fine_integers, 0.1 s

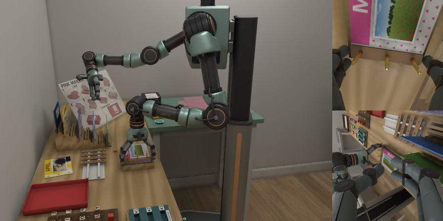R 563 46 244, -39 70 -60, 42 -45 -79, 10, tips 0 -14 146, 12 13 147, -12 13 146. L 310 276 47, 1 -1 -100, -90 -44 0, 115, tips 0 65 146, 12 -66 146, -12 -68 147. Base. Camera 5 1406 668, 15 -93 -33, -99 -16 -1
56347,4649,24385,-21053,-7177,1931,965,0,-1392,14570,1152,1282,14690,-1152,1284,14634,31029,27552,4695,26666,-16556,145,11545,0,6550,14554,1151,-6636,14612,-1152,-6774,14679,0,0,0

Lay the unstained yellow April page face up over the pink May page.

56323,4661,24384,-21049,-7195,1915,940,0,-1319,14561,1152,1269,14694,-1152,1246,14630,31023,27622,6337,26669,-16558,153,11748,0,6685,14560,1152,-6644,14615,-1152,-6662,14664,-12,18,1
